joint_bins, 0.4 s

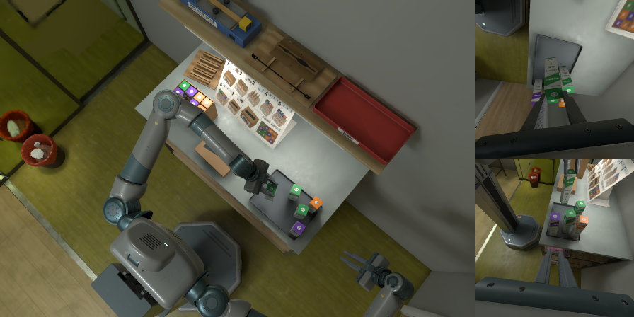R joints 89 78 -80 83 -56 96 -82, 524 -508 263, -2 57 -82, 100 4 0, 16. L joints 111 17 -103 114 90 -49 32, 536 -119 269, 19 -47 -86, 93 37 0, 41. Torso joints 753. Base. Camera 275 -261 1723, 17 22 -96, 68 -74 -5

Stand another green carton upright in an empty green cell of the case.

128 128 128 128 128 128 128 32 144 166 125 153 127 114 153 75 128 128 128 128
